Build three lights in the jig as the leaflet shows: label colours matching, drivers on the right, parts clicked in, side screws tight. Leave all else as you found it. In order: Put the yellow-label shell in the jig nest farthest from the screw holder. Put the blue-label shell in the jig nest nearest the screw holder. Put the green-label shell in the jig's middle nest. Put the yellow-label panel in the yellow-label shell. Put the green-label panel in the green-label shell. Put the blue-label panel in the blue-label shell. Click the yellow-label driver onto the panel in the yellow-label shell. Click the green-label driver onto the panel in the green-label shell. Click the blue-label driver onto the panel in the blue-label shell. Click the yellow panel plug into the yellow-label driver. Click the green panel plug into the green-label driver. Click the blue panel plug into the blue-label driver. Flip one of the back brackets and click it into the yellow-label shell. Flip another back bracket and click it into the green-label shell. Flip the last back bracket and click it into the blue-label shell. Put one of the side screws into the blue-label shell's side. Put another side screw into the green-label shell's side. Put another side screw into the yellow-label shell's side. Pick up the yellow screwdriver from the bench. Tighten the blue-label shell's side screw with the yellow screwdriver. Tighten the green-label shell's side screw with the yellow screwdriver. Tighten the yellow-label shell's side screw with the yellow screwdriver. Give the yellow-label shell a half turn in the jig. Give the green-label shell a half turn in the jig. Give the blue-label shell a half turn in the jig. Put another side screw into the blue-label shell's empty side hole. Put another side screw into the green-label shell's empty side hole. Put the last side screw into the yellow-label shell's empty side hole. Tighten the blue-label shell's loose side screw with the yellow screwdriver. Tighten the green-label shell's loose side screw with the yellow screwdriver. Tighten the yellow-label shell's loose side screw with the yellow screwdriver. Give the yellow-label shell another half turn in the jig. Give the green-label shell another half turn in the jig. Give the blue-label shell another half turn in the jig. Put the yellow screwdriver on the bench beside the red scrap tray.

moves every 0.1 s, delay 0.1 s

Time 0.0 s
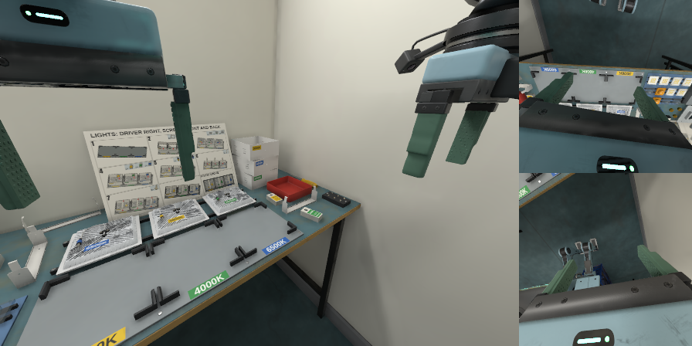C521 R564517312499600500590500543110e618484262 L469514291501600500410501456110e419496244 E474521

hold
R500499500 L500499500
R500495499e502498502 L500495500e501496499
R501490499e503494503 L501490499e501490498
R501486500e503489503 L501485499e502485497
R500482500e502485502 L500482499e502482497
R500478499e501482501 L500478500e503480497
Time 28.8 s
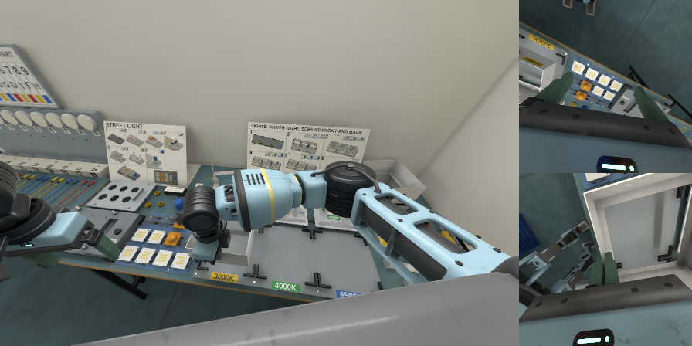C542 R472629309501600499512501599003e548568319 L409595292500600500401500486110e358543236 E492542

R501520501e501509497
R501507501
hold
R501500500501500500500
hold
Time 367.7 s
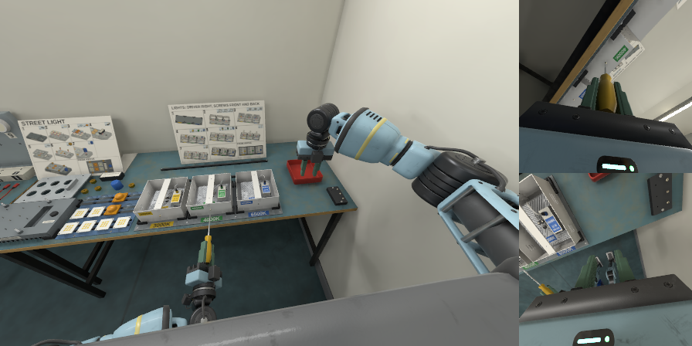C542 R547607375500600500600500498033e597559316 L455647327485501599445417492026e399614247 E492542

L500500500508500444500
L500500500508500444500e502503492
L500500500508500445500
L500499500508500444500
L500500500508501444500e501503492
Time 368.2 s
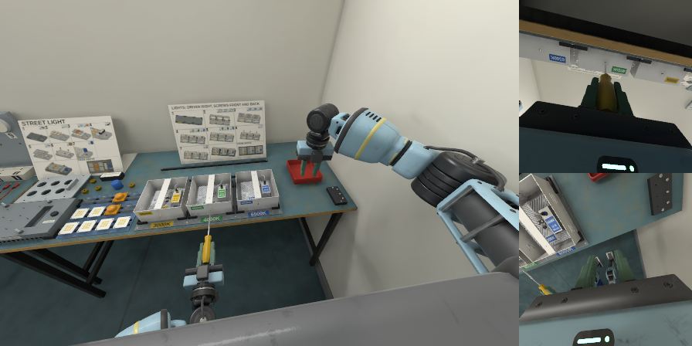C542 R547607375500600500600500498033e597559316 L455647327485500599401506485026e400616242 E492542

L500500500508501446500
L500500500506500454500
L500500499505500462500e501502496
L500499500504500474500
L500500500502500485500
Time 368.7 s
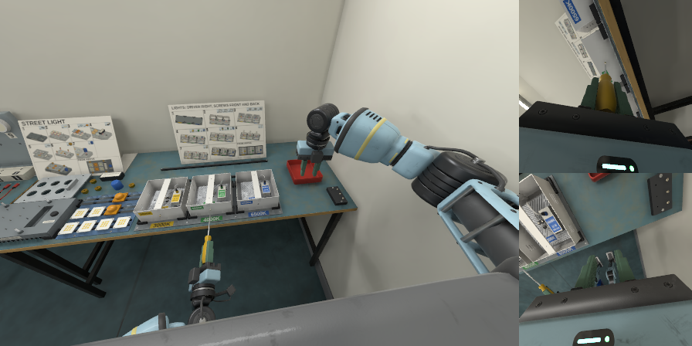C542 R547607375500600500600500498033e597559316 L455647327486500599443582492026e401618238 E492542

L500500500501500493500
L500500500
hold
hold
hold
L499499505
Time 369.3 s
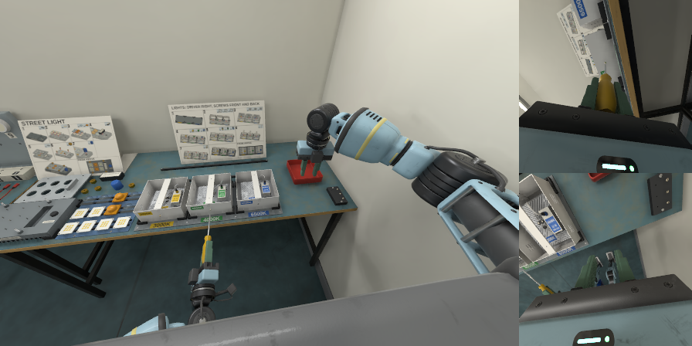C542 R547607375500600500600500498033e597559316 L455647327486500599448585493026e402618238 E492542

L498499510
L498499510
L499500507
L500500506
L500500506
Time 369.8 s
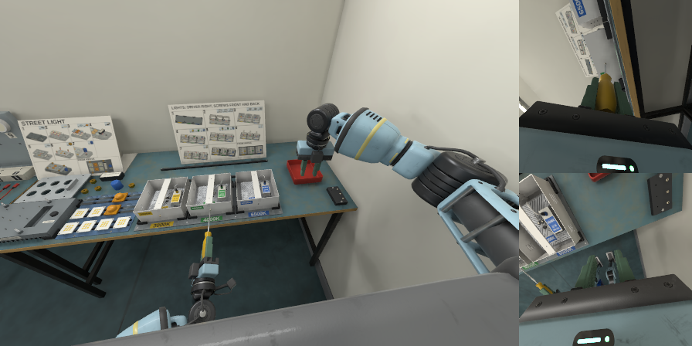C542 R547607375500600500600500498033e597559316 L455647331486500599448585493026e402618240 E492542

hold
hold
hold
L499499504496501524500
L499500504493501549500e495494511
L499500505492500559500e495493514
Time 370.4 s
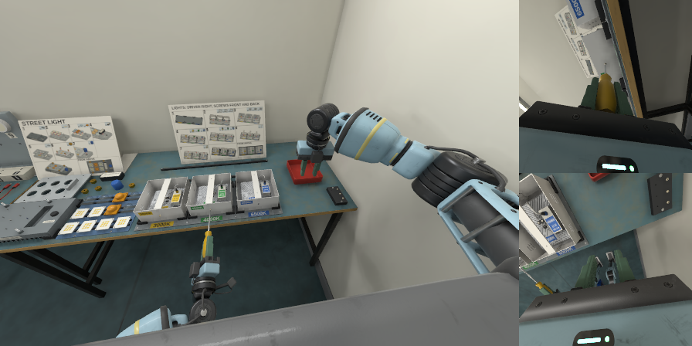C542 R547607375500600500600500498033e597559317 L455647331485500599438578491026e402618240 E492542

L499500505491500560500e496494513
L499500505491500560500e496494512
L499500505491501560500e496494512
L499500505491500560500e497494512
L499500505491500560500e497493513
